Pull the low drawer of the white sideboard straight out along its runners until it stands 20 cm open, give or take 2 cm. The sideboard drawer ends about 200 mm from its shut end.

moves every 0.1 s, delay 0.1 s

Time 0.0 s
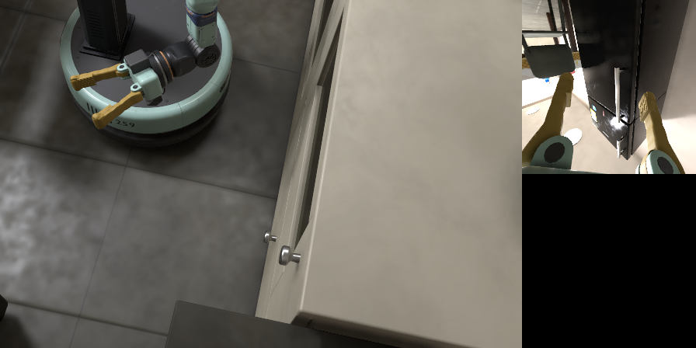C564 R452752398414507449546468417100e499699442

hold
R505498497501501498500
R513495492503503494500
R523492487505506488500
R533489483506507482500
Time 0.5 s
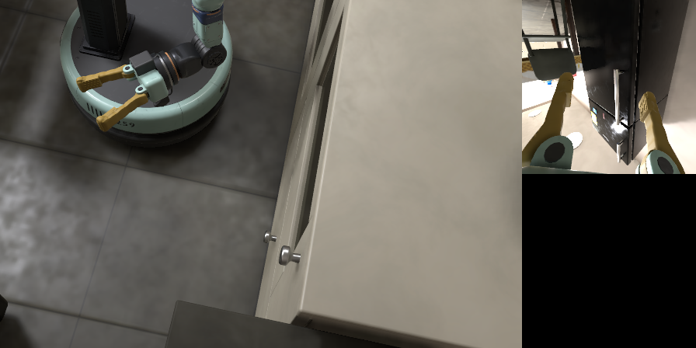C564 R456750396413514452542468415100e500696441

R540487481507506476500
R544485480507504471500
R546484480506502469500
R547484481505500468500
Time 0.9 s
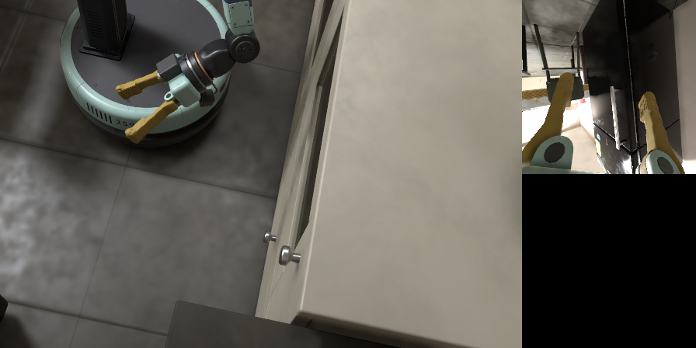C564 R474744388421550463522466408100e507679440

R547483481504498467500
R547482482502496467490
R547481483500495468500
R546480484498494469480
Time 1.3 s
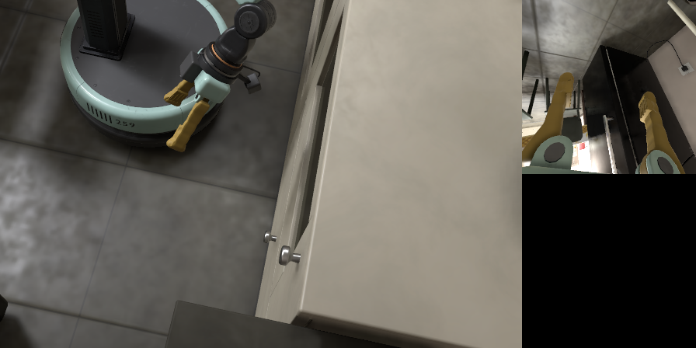C564 R495737381455582465509465407100e505663441

R546479484496494469500
R546479485494494470469
R545478485493495472500
R543477486491496473490
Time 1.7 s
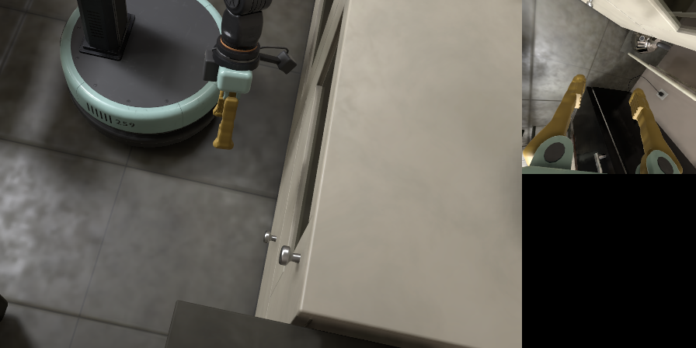C564 R515728375497591458500458409069e502653443

R539479487491497477500
R532482489492499481500
R525486492493499486500
R518490494495500490500
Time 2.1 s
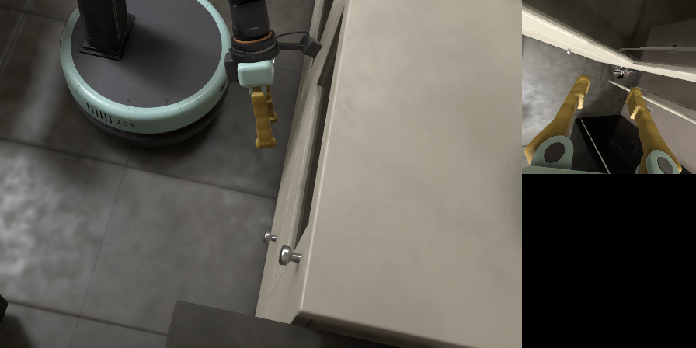C564 R531719370525582448488449415059e500650445

R511494497497500494500
R505498499
hold
hold
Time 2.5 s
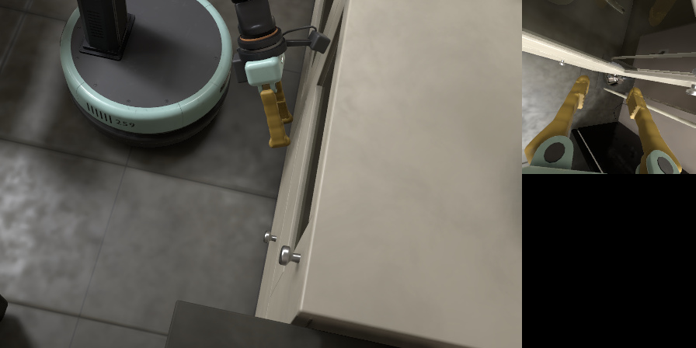C564 R535717369531578445484447417059e501649445

hold
hold
R500503500e500503500
R500507500e500507500
R500510500e500511500
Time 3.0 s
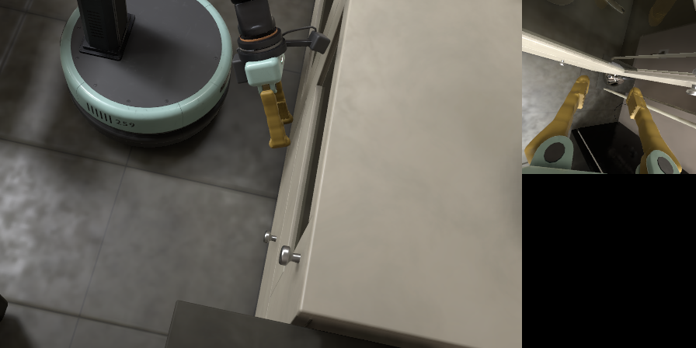C564 R535717369531578445484447417059e501650445

R500513500e500513500
R500516500e500516500
R500519500e500519500
R500522500e500521500
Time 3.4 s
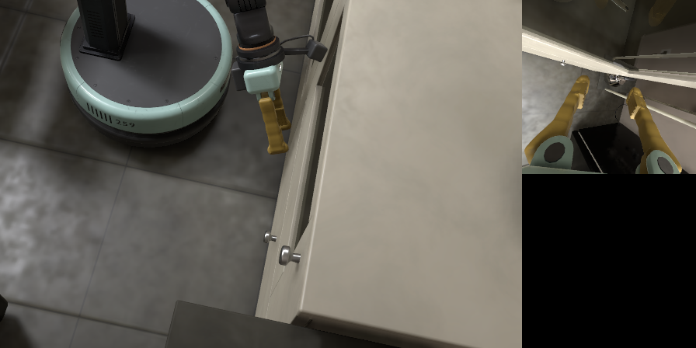C564 R535723369531578445484447417059e501656445

R500525500e500522499
R500524500e500521499
R500520500e500519500
R500518500e500519500
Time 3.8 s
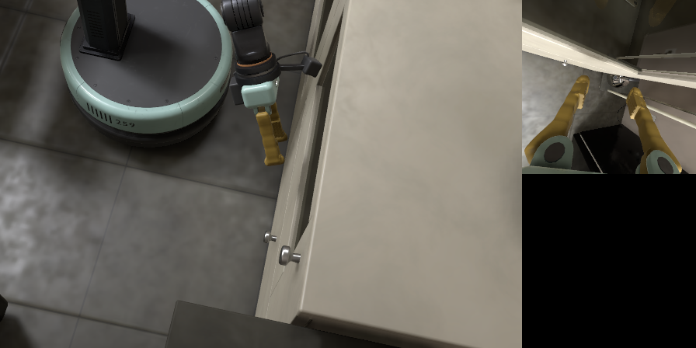C564 R535733369531578445484447417059e501665445

R500518500e500519500
R500519500e500519500
R500519500e500519500
R500518500e500519501
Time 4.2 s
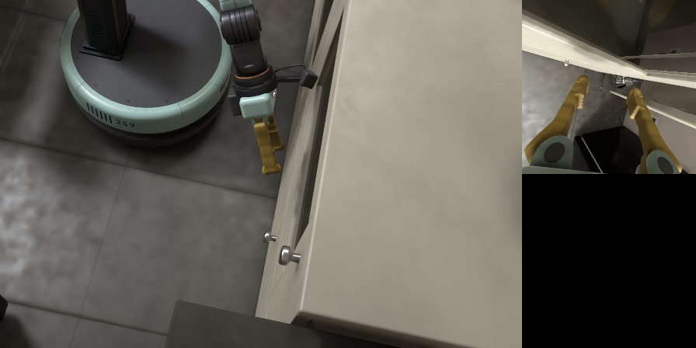C564 R535741369531578445484447417059e501673445

R500519500e500520500
R500520500e500520500
R500521500e500520500
R500521500e500520500
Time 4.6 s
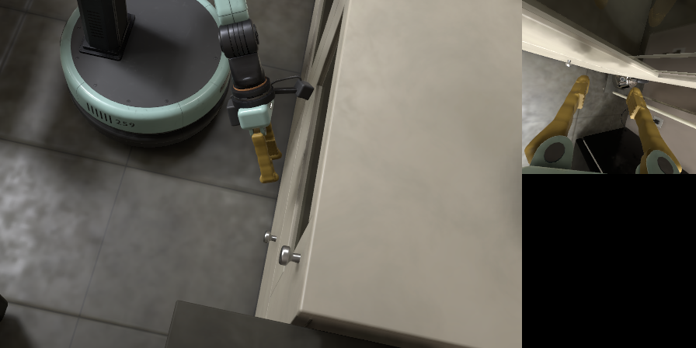C564 R535750369531578445484447417059e501682445

R500520500e500519500
R500517500e500518501
R500517500e500519501
R500521500e500521500
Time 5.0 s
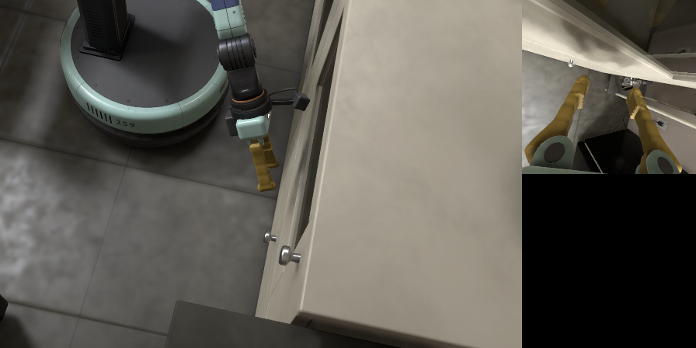C564 R535758369531578445484447417059e501690445

R500522500e500521500
R499521500e500520500
R499519500e500519500
R500518500e500518501
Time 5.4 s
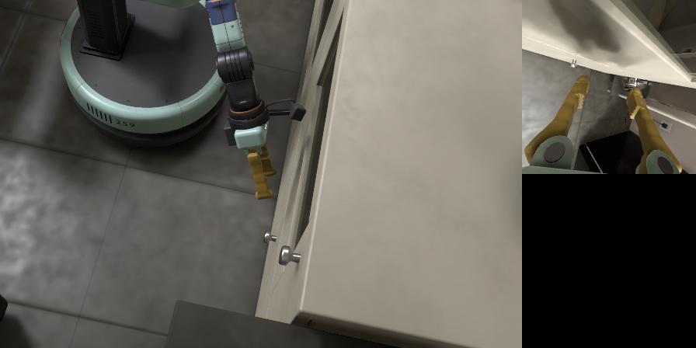C564 R535767369531578445484447417059e501699445

R500518500e500519501
R500521501e500521500
R500521500e500521500
R500520500e500520500
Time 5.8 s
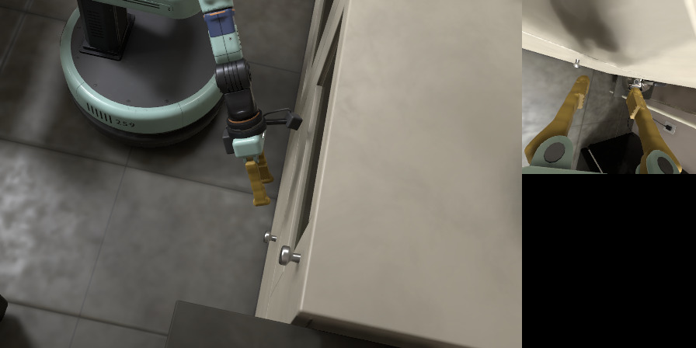C564 R534776369531578445484447417059e501707445

R500520500e500520500
R500520500e500520500
R500519500e500520500
R500520500e500520500
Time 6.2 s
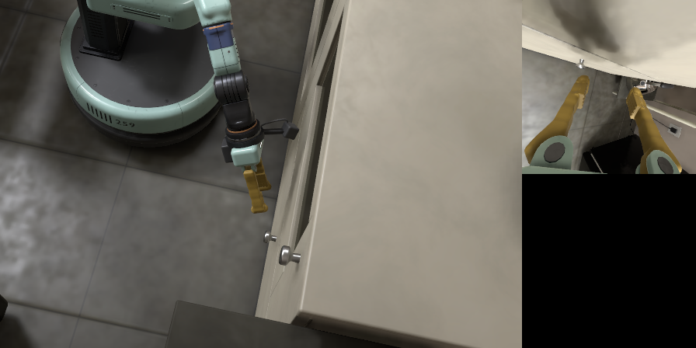C564 R535784369531578445484447417059e501716445

R500521500e500520500
R500520500e500520500
R500520500e500520500
R500520500e500520500
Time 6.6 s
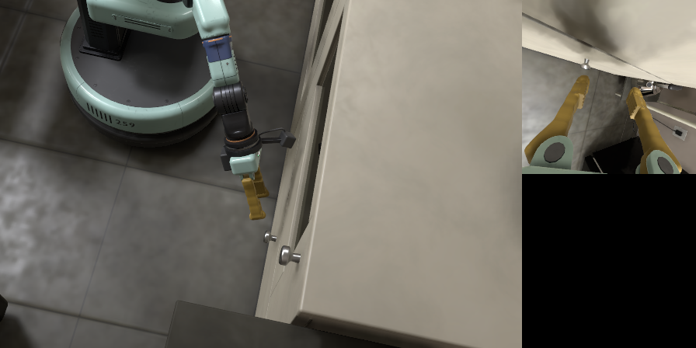C564 R535793369531578445484447417059e501725445

R500519500e500520500
R500520500e500521500
R500521500e500521500
R500520500e500520500
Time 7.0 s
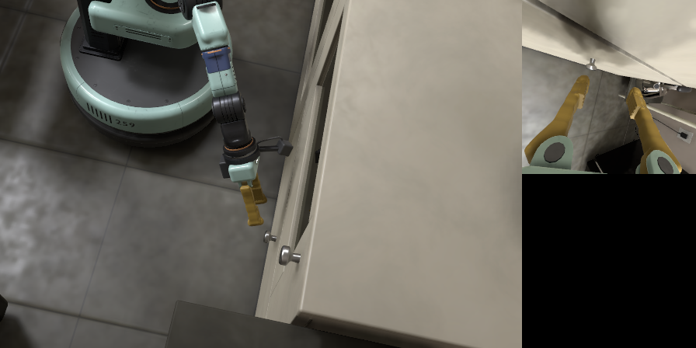C564 R535802369531578445484447417059e501734445

R500520500e500520500
R500520500e500520500
R500519500e500519501
R500515500e500518501
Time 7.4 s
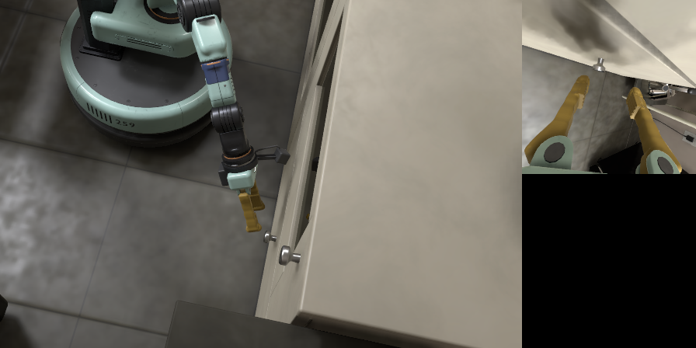C564 R535811369531578445484447417059e501742445

R500512500e500515502
R500509500e500511501
R500506500e500506500
hold
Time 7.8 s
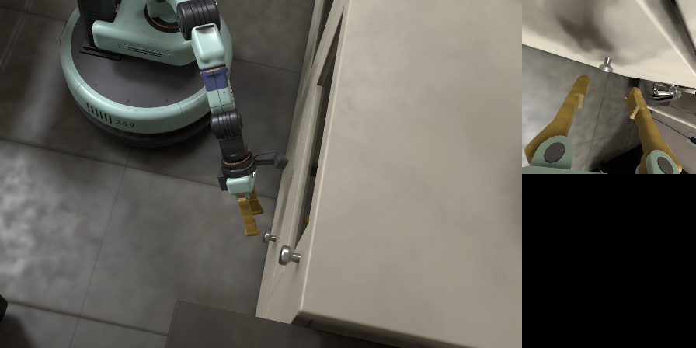C564 R535816369531578445484447417059e501749445

hold
hold
R505509496
R511518491
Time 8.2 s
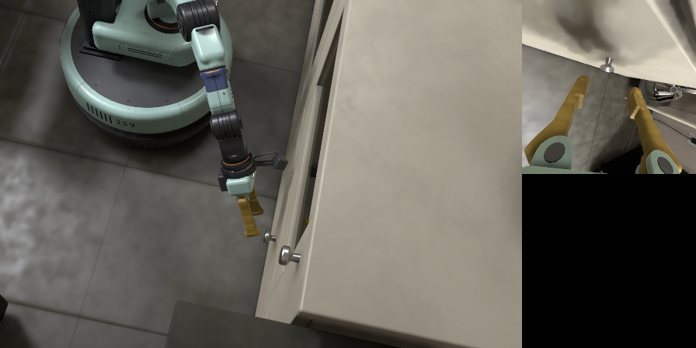C564 R535817369531577445484447417059e501749445

R514522488500501500500
R514522487500501500460
R510518489499500500460
R506511493499500500460
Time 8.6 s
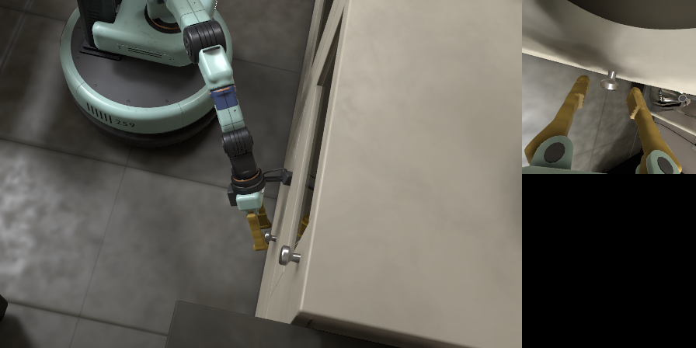C564 R540826364530578445484447416059e504761441

R503505496
hold
R500500500500500499460
R500499500500500499468
